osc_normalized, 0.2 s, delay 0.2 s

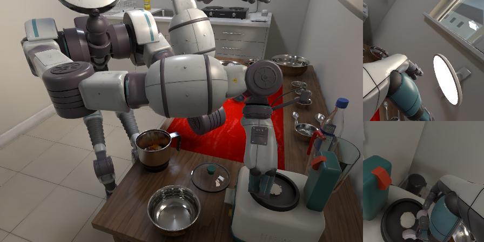R 895 220 150, 4 13 -99, 71 -70 -6, 7, tips 24 37 133, 27 74 136, 9 54 87. L 529 453 514, 85 48 -23, 49 -87 0, 119, tips 21 13 152, 30 -130 154, 6 -130 154. Camera 1158 -114 595, -75 35 -55, 43 90 -2

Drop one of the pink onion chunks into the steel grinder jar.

[-0.148, -0.071, 0.101, 0.075, -0.027, 0.103, 1.00, 0.000, 0.000, 0.000, -0.004, -0.006, 0.003, 0.000, -0.001, -0.009, 0.000, -0.001, 0.000, 0.000, 0.000, 0.000, -1.00, 0.000, 0.000, 0.000, 0.000, 0.000, 0.000, 0.000, 0.000, 0.000]
